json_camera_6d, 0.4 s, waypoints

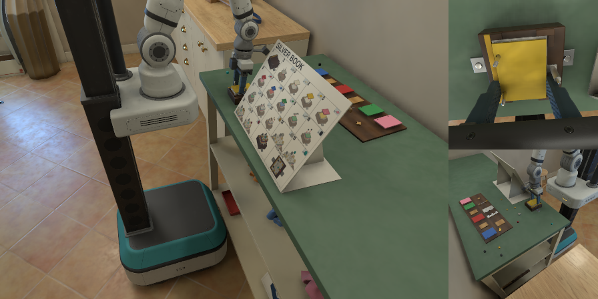R 57 -248 1235, -9 78 61, 31 61 -73, 55. Base. Camera 1506, -1 -77 -64
{"arm": {"position": [0.057, -0.248, 1.235], "rotation": [0.946, -0.124, 0.301, 0.312, 0.609, -0.730], "gripper": 0.055}, "base": [0.000, 0.000, 0.000]}

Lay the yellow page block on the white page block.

{"arm": {"position": [0.056, -0.248, 1.235], "rotation": [0.946, -0.123, 0.301, 0.312, 0.602, -0.735], "gripper": 0.068}, "base": [0.000, 0.000, 0.000]}
